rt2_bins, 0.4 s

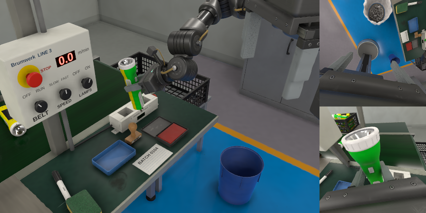R 518 -556 200, 69 -54 -48, -57 -82 10, 41. L 386 -26 528, 0 0 -100, 0 -100 0, 110. Camera 626 302 731, -19 -79 -59, -97 23 0

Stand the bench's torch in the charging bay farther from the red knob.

0 142 99 113 127 102 83 183 128 128 128 128 128 128 0
